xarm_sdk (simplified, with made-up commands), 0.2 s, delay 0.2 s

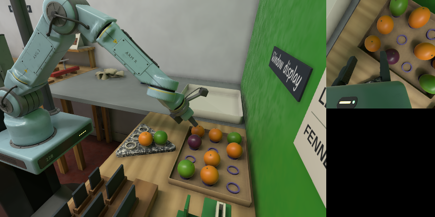R 701 148 94, 48 43 -77, 70 -71 4, 58. Base. Camera 773 -408 426, -29 85 -45, 94 33 2
arm.set_servo_cartesian([701.3, 147.6, 94.5, 176.8, -40.0, 46.7])
arm.set_gripper_position(684)
base.move(0.0, 0.0, 0.0)

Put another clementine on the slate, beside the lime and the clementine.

arm.set_servo_cartesian([714.0, 162.8, 90.4, 172.4, -39.6, 47.8])
base.move(0.1, 0.0, 0.0)
